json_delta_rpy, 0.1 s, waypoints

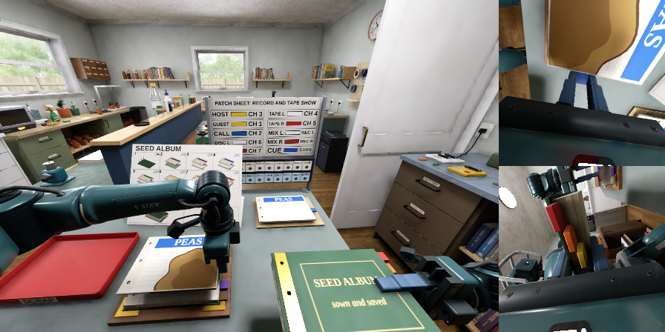R 288 -239 150, -1 100 1, -1 1 -100, 27. L 403 46 82, 0 -3 -100, 100 1 0, 18. Base. Camera 122 -4 473, 90 -4 -43, -4 -100 0

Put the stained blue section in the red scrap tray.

{"right": {"position": {"x": 0.5, "y": 0.2, "z": 2.2}, "rotation": {"roll": 1.3, "pitch": 0.0, "yaw": 0.0}, "grip": 0.14}, "left": {"position": {"x": 0.0, "y": 0.0, "z": 26.0}, "rotation": {"roll": 0.6, "pitch": -0.3, "yaw": -0.3}, "grip": 0.08}, "base": {"forward": -0.4, "left": 0.0, "turn_left": 0.0}}
